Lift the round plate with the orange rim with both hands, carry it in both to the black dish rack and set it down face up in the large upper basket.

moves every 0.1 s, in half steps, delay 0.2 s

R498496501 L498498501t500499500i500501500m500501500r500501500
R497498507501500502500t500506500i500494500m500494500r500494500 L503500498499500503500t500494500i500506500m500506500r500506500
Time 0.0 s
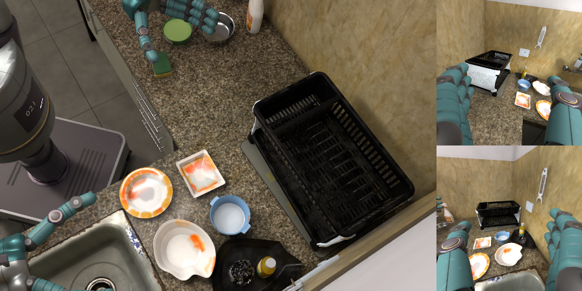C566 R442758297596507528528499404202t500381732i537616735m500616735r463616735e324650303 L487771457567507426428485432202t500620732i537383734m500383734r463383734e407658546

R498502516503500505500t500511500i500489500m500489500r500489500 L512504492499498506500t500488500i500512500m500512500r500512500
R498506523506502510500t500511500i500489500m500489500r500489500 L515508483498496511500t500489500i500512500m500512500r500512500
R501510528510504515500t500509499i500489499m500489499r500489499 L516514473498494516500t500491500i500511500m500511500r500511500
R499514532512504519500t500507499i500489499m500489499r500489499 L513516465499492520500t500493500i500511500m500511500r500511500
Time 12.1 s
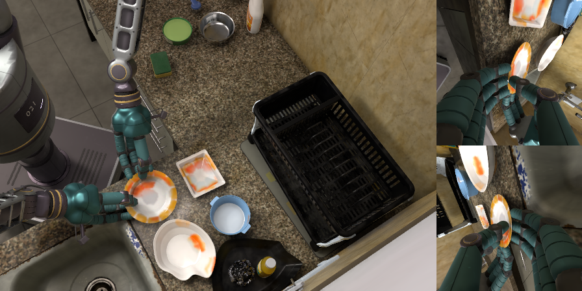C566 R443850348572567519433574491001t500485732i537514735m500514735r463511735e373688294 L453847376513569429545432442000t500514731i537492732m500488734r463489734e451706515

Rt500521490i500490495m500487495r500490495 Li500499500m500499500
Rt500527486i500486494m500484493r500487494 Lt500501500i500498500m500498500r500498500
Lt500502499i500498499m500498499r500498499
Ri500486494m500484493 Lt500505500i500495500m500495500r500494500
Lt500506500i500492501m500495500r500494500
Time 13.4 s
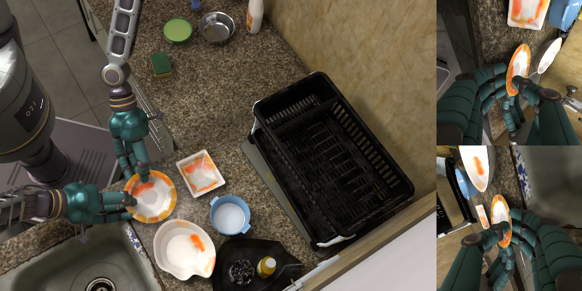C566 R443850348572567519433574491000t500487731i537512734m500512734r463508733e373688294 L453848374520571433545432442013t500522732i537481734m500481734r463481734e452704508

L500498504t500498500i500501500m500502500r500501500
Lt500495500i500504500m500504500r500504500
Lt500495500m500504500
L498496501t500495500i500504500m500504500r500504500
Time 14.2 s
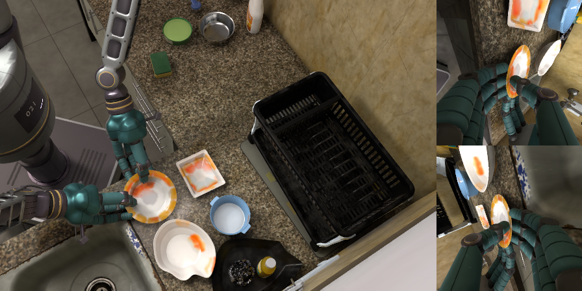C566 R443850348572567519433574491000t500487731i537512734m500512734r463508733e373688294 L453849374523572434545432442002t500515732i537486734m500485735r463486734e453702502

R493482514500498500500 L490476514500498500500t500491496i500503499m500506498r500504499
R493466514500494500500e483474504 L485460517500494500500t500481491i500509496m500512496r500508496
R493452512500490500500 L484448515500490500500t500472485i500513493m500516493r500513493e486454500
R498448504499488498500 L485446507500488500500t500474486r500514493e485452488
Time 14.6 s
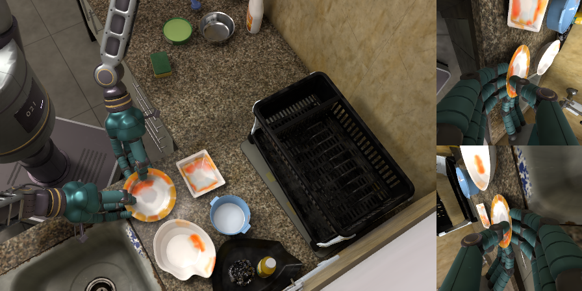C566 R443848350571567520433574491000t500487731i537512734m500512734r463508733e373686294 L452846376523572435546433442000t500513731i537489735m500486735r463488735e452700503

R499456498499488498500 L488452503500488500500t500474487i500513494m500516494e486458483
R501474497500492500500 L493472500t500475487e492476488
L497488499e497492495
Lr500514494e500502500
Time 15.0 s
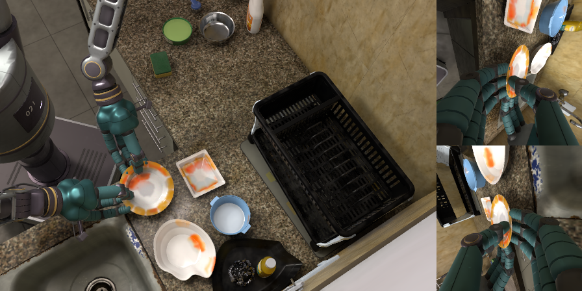C566 R442839351570567526434574486000t500487731i537512734m500512734r463507733e365677295 L450836377529572437550432446000t500511731i537490734m500487734r463488734e449690502

Rm500484493r500490496 L499496503
R499494503 L499492503
R504478502497500499500 L502478503
R511460502 L510460501500498500500
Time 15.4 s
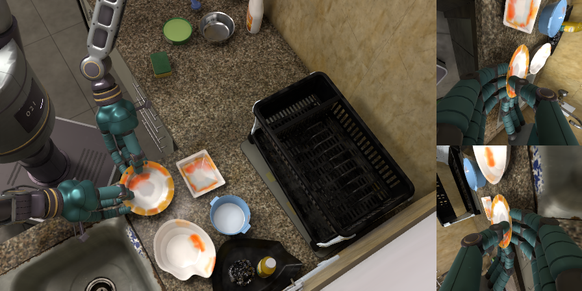C566 R443839350569567527434574486000t500487731i537512734m500512734r463507733e364675295 L450836377529572437550433446000t500511731i537489734m500487734r463489734e448689501

R523440502496500500500 L520438501499496498500
R532426501494500499500 L530426502499496498500
R544416502494500499500 L544416502499496498500e455422508
R556412502494502499500 L555412500499496498500e450418504
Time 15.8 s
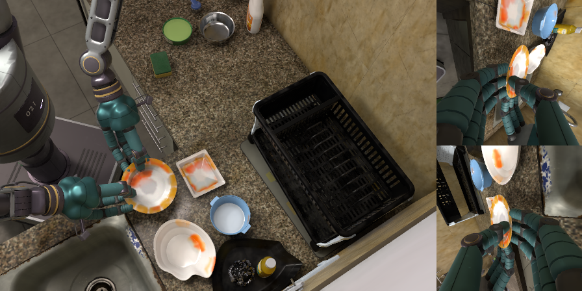C566 R446830350569567526434574485000t500487731i537512734m500512734r463507733e362668299 L453827377530572437551432447000t500511731i537490734m500487734r463488734e445682502

R567414500 L565414498499494498500
R573418498494502499500 L571418500500494496500
R578424500494502499500e493464538 L577424498500494496500
R581428500494502499500i500484493r500491497 L583428499500494496500
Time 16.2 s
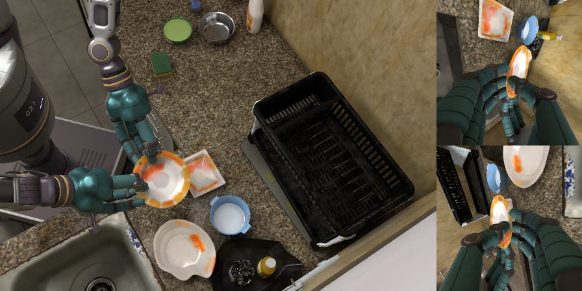C566 R456815350569568524434573484000t500487731i537513734m500512734r463507733e356653309 L463812377532571437551431448000t500511731i537490734m500487734r463488734e435666504

R585432500494502499500 L584434498500492496500
R588436500495502496500 L587438499
R590442499495504496500 L590442499500492496500
R593446500495504496500 L593446500500492496500
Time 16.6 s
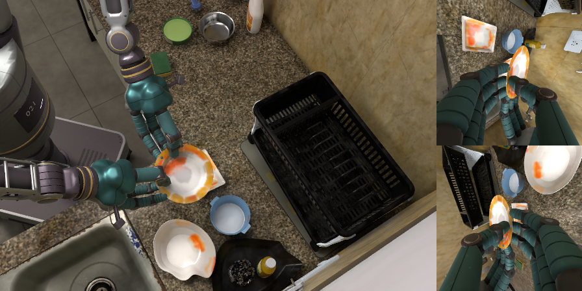C566 R476799350569569522433572481000t500487731i537513735m500512734r463507733e354647315 L482797376535570438551430450000t500511731i537490734m500487734r463488734e427656504

R594450499493504497500 L594450499500490496500
R597454499 L596454498
R599458498493504497500 L596458498500492496500
R599462498 L597462499500490496500
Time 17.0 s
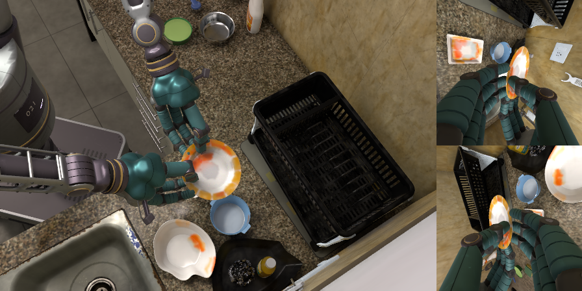C566 R496788350569569520434572480000t500487731i537513735m500512734r463507733e358647318 L502787376538570439552429451000t500511731i537490734m500487735r463488734e424652501

R600466500 L599466498500490496500
R602472499495504496500 L599468498500490496500t500476488m500516493r500515493
R603476498493504497500 L600472497501490494500
R604476500493504497500 L602476499501490494500e525524450
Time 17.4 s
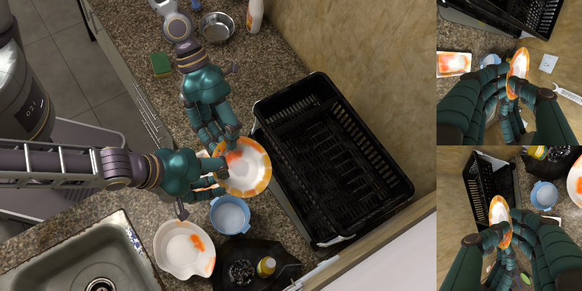C566 R517781349569570519434572479000t500487731i537513735m500512734r463507733e367653317 L524780375540569439552429453000t500511731i537490734m500486735r463488734e425652494

R604480500493506497500 L600478497501490494500e530534454
R607484500 L603482501498490494500e531538452
R607488500492506495500 L603484501498490494500e532542446
R608492497 L603486498500490493500e535548447
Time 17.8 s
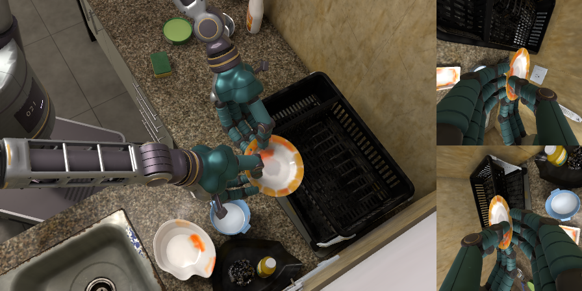C566 R540776349569570518433571478000t500487731i537513735m500512734r463507733e380661318 L545775375543569441552428454000t500511731i537490734m500487735r463488734e430657486

R608494497492506495500 L603490498500488493500
R608498497492506495500 L603496498500488493500
R608502497491506494500i500483492m500483493r500491497e590564559 L603498498498488494500
R607506500491506494500 L603502498498488494500
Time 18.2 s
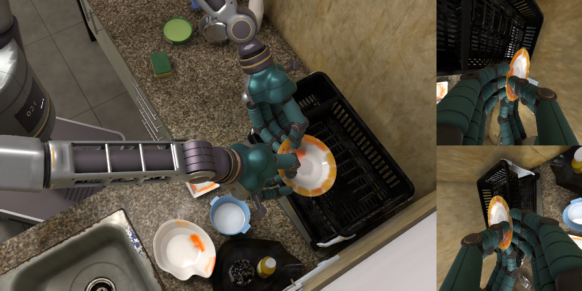C566 R562774348569571516433570476000t500487731i537512735m500512734r463508733e395674321 L568774374546567442552427456000t500511731i537490734m500487735r463488733e437667477

R604508500491506494500 L599506498500488493500
R602514499491508494500 L594510499500488493500
R589516498490508492500 L584512498500488493500
R575518499490508492500 L571514500500488493500
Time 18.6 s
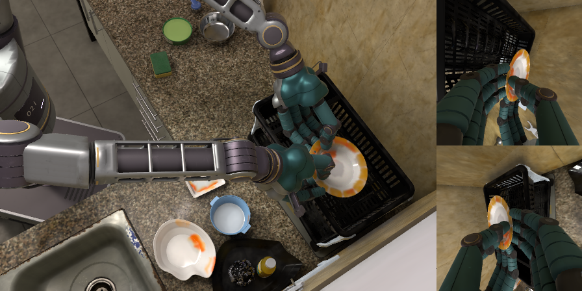C566 R584775348569571515433570474000t500487731i537512735m500512735r463508734e411691330 L589775374549567444553426458000t500511731i537490734m500486735r463488733e446683467

R561518499491508494500 L556514498499488491500
R547516499491508494500 L542512499497488492500
R536516501 L532510501498488494500
R522514500492506495500 L517506501
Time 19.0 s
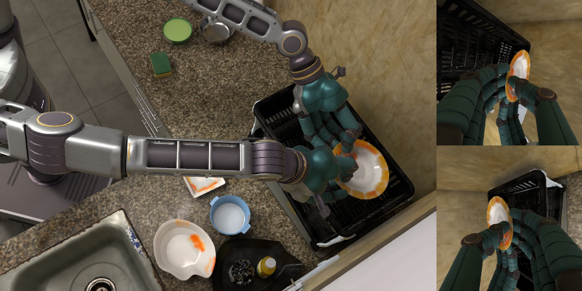C566 R598778348570571513434570473000t500487731i537512735m500512735r463508734e425710345 L603778373552566446553425460000t500511731i537490734m500486735r463488733e452703457

L506502501
R500504500493506497500 L497496502t500477489i500514494m500517493
hold
hold
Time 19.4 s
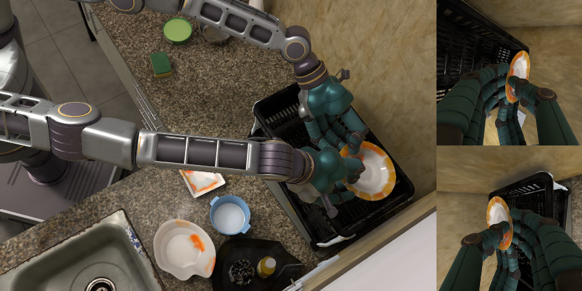C566 R604780348571570511434570472000t500487731i537512735m500512735r463508734e430721356 L608781373555564447553424462000t500511731i537490734m500486735r463488734e453714454

R493504504 L492496505
R487518509503504501500 L485504510508496502500
R483532514510502501500 L476512515516494502500
R481536512512502500500 L475514513516494502500
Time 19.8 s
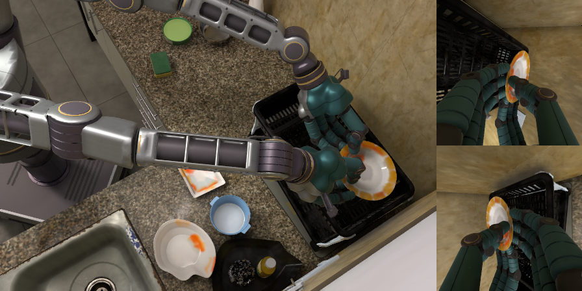C566 R604780348571570510434570472000t500488731i537512735m500512735r463508734e431721357 L608781373556564447552424462000t500511731i537490734m500487735r463488734e453713454

R485532510509502499500t500519491i500487493m500487495r500493497 L480514510511494502500
R488518508503502501500t500506497i500495498m500496498r500497499 L487508509507494503500
R490506506t500499500i500501500m500501500r500499500 L490502506503494501500
R486494504t500499500i500501500m500501500r500501500 L490498506499492498500
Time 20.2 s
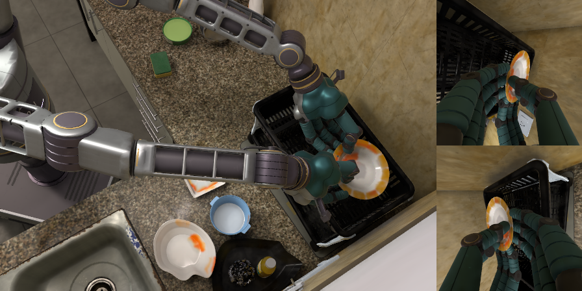C566 R601787350570569517434572478000t500487731i537513735m500513735r463509734e429722351 L605785375556569454554428457000t500511731i537490734m500487735r463487734e451707452

R477486501t500499500i500501500m500502500r500502500 L488496503497488495500
R462476496498502504500t500499500i500501500m500502500r500503500 L486498500494482490500
R444468491t500495499i500505499m500505499r500508500 L483502496490480485500
R425460487497498507500t500487499i500510499m500510499r500513500 L483508499490480485500
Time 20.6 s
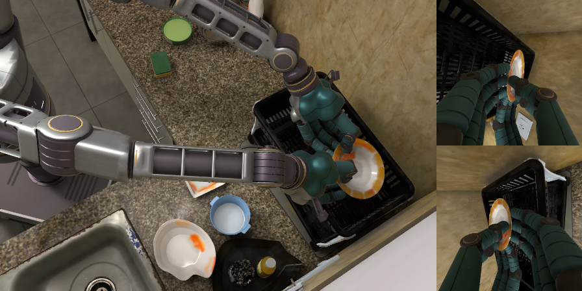C566 R599787350570570516433571478002t500485731i537515735m500515735r463510734e427718347 L605785375560567457554426461000t500512731i537490734m500487735r463489733e449701452

R409458485499498510500t500481500i500514500m500515500r500517501 L484514498492482488500
R402460484499498513500t500481501i500516500m500517501r500519501 L491524501500488500500
R398472482497498514500t500488501m500511500 L498532501506496510500
R403478482497498514500 L503532501508500516500
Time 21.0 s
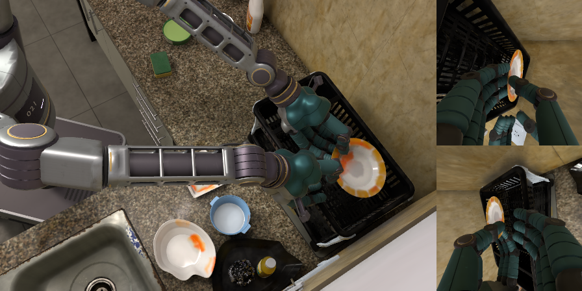C566 R584780346567573514431568478028t500471731i537526735m500527734r463525735e416699333 L602788375572558462551419473000t500512731i537490734m500487735r463489733e446691450

R412478485500498514500 L501530502508502516500
R425482487500498514500 L499522503506500510500i500514493m500517492r500514494
R440484491 L498516504504500507500
R466490496500498507500 L497508502
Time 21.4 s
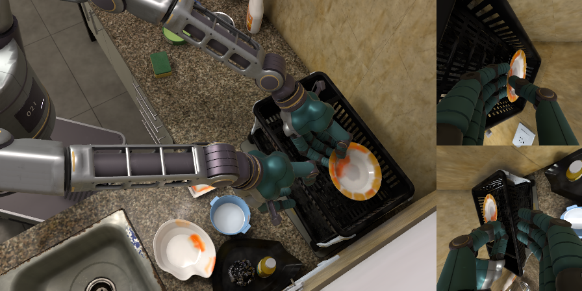C566 R564776342562577512426563477044t500463732i537535735m500535734r463535735e402682324 L603795375565568465560426468000t500512731i537490734m500487735r463489733e446699443

R489494502
hold
hold
hold
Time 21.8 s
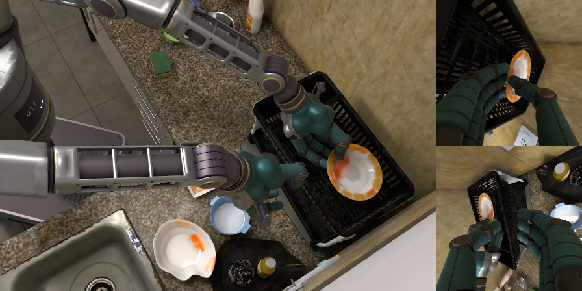C566 R558775340560579512424561476044t500462732i537535735m500535734r463536735e397678321 L603797374563569466561428468000t500512731i537489734m500487735r463489734e447703441

R497494502
L498498504502500503500t500488495i500508496m500509496r500507497
L499498503504500507500t500499500i500501500m500501500r500501500
R498498504 L499496503505500508500t500501500i500499500m500499500r500499500
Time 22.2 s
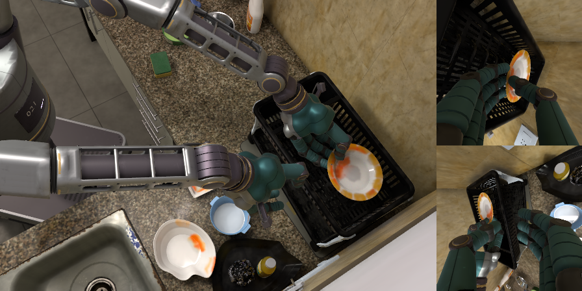C566 R558775340559580513424560476044t500462732i537535735m500535734r463536735e398678321 L603797374563569466561428468000t500512731i537489734m500487735r463489734e446703441

L493496507505500508500t500502500i500499500m500499500r500499500
L488494510504500507500t500502499i500499499m500499499r500498499
L483490514504500507500t500503500i500498499m500498499r500498499
L481486515504500507500t500511500i500491499m500492499r500491499
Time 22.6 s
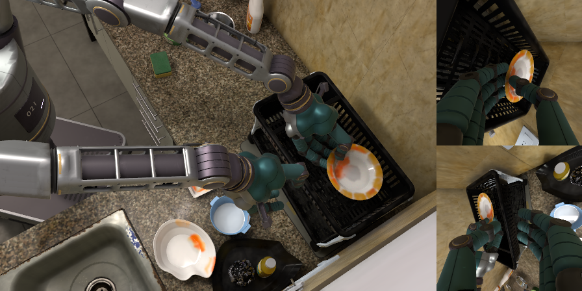C566 R558775340559580513424560476044t500462732i537535735m500535734r463536735e398678321 L603798375559574468566433465001t500514731i537486735m500484736r463486734e447708440

L481486515505500508500t500515500i500489500m500489499r500486500
L485476514504500507500t500511501m500493500r500490501
R499496503 L487456513
L484432512499500498500t500505501i500495501m500497501r500496501
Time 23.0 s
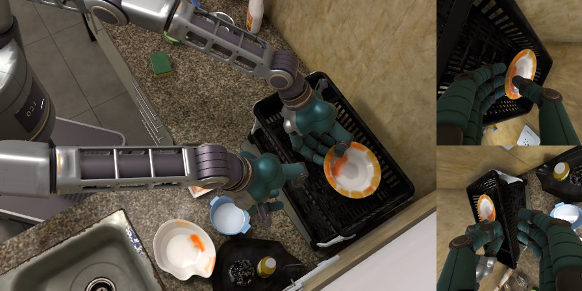C566 R558775340559580513424560476044t500462732i537535735m500535734r463536735e398678321 L600797377556578470569437463016t500522731i537480734m500478734r463478733e447707439

L474414512496500493500t500509500i500490500m500492500r500491500
L464410514494500490500t500512500i500487500m500488500r500489500
L451416520495500492500t500510500r500492500e455400508
L442424525495500492500i500495500e450404508
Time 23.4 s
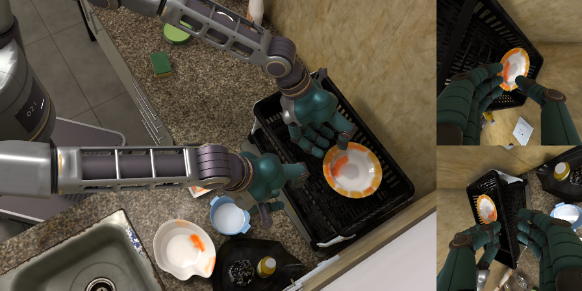C566 R558775340559580513424560476044t500462732i537535735m500535734r463535735e398678321 L596783378558576469567435464034t500532732i537470734m500470735r463468734e443694441

L432434527496500493500e449406521
L430442528497500495500
L440454525
L456468521
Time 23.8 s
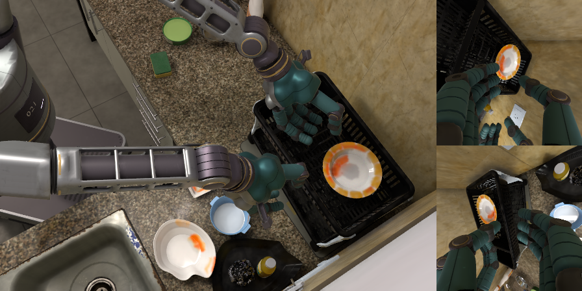C566 R558775340559580513424560476044t500462732i537535735m500535734r463535735e398679321 L584768382564569466561428467050t500540732i537463734m500462735r463462735e431668445

L478484510
hold
hold
hold
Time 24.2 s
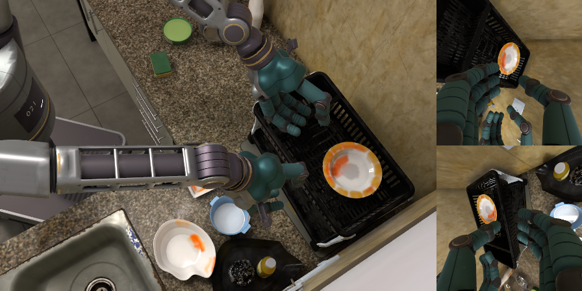C566 R558775340559580513424560476044t500462732i537535735m500535734r463536735e398679321 L576762385564569466561427468050t500540732i537463734m500462735r463462735e423656451

hold
hold
hold
hold
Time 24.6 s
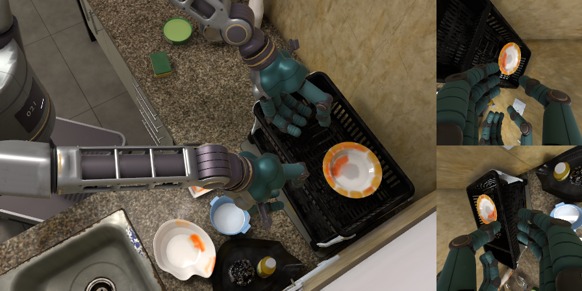C566 R558775340559580513424560476044t500462732i537535735m500535734r463535735e398678321 L577762385563570466561428467050t500540732i537463734m500462735r463462735e424657450

hold
hold
hold
hold
hold
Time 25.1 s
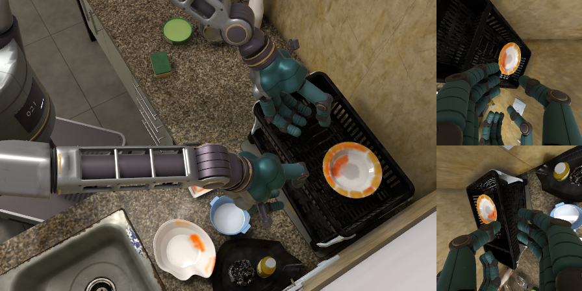C566 R558775340559580513424560476044t500462732i537535735m500535734r463536735e398678321 L577763385563570466561428467050t500540732i537463734m500462735r463462735e424657450

hold
hold
hold
hold
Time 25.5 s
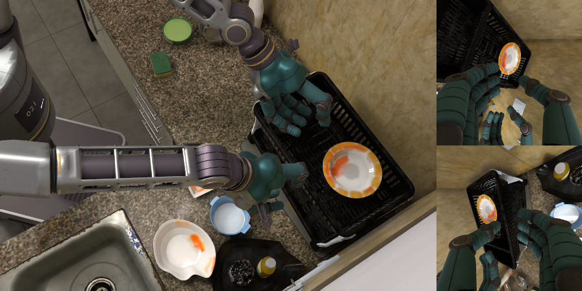C566 R558775340559580513424560476044t500462732i537535735m500535734r463536735e398678321 L577762385563570466561428467050t500540732i537463734m500462735r463462735e424657450

hold
hold
hold
hold
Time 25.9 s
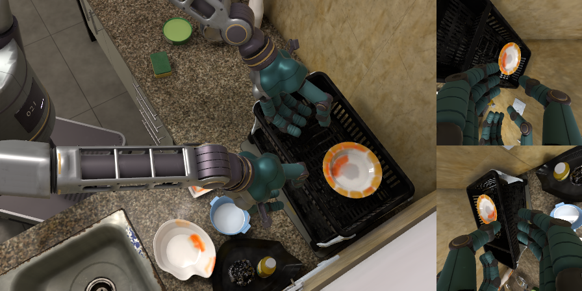C566 R558775340559580513424560476044t500462732i537535735m500535734r463536735e398678321 L577762385563570466561428467050t500540732i537463734m500462735r463462735e424657450

done
